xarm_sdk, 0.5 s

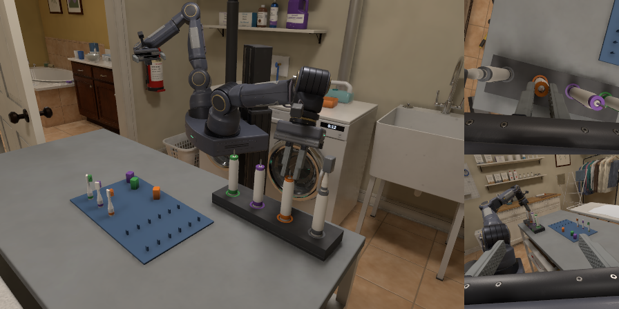R 315 -117 334, -5 100 -7, 100 5 -8, 110. L 119 799 166, 29 22 -93, 60 -80 0, 20. Base. Camera 508 1372 502, -35 -85 -40, -93 36 3
right.set_servo_cartesian([315.2, -117.4, 334.2, -130.4, -83.8, 43.2])
right.set_gripper_position(850)
left.set_servo_cartesian([119.2, 798.9, 165.6, -179.9, -21.1, 37.0])
left.set_gripper_position(155)
base.move(0.0, 0.0, 0.0)

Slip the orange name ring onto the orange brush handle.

right.set_servo_cartesian([315.3, -116.3, 334.3, -130.3, -83.8, 43.1])
left.set_servo_cartesian([119.0, 799.3, 161.4, -180.0, -21.1, 37.0])
left.set_gripper_position(270)
